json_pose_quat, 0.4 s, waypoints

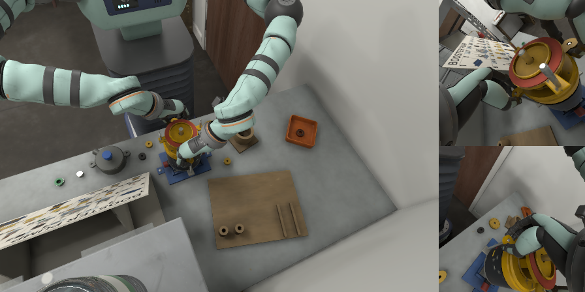R 428 -20 160, 0 0 -100, -2 100 0, 12, tips 11 27 104, 19 52 105, 5 52 105. L 555 -19 160, 0 0 -100, -1 100 0, 10, tips 12 -28 104, 21 -53 106, 4 -49 104. Base. Camera 803 -100 760, -38 25 -89, 40 91 8
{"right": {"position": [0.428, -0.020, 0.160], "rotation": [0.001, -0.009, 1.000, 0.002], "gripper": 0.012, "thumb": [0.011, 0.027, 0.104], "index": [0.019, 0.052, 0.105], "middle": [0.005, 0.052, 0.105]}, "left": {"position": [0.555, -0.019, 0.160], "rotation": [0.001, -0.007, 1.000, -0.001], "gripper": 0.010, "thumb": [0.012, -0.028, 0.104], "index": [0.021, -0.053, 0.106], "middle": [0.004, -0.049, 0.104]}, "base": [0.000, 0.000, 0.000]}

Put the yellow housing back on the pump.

{"right": {"position": [0.427, -0.022, 0.150], "rotation": [0.002, -0.011, 1.000, -0.001], "gripper": 0.000, "thumb": [0.017, 0.052, 0.093], "index": [0.018, 0.039, 0.100], "middle": [0.004, 0.038, 0.099]}, "left": {"position": [0.555, -0.019, 0.150], "rotation": [0.001, -0.007, 1.000, 0.001], "gripper": 0.000, "thumb": [0.016, -0.049, 0.095], "index": [0.017, -0.038, 0.100], "middle": [0.004, -0.043, 0.102]}}
